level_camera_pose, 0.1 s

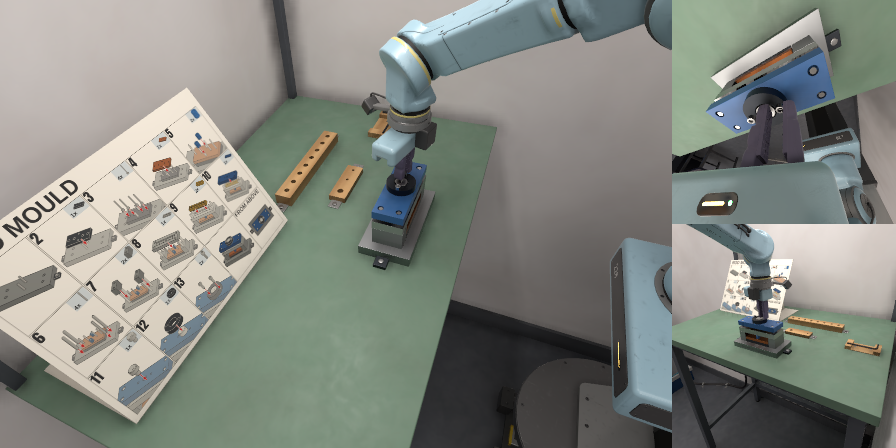R 95 446 572, 0 100 0, 62 0 78, 14. Camera 570, -5 71 70, 100 6 0
R524612393500600500562500578014

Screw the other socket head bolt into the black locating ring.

R524608395499600501556500583014
